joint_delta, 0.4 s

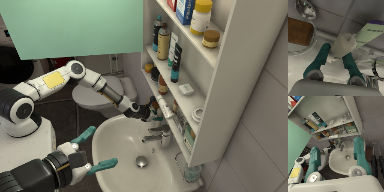R joints 125 84 147 140 137 -44 25, 326 -196 1466, 84 46 -29, 36 -87 -33, 72. L joints 43 91 49 78 14 -29 -71, 653 252 957, 80 6 -60, 8 -100 0, 24. Torso joints 851. Camera 327 -502 1913, 22 68 -70, 95 -30 1

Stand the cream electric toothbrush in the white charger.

R501502500501500500500500 L599372522734521446495476
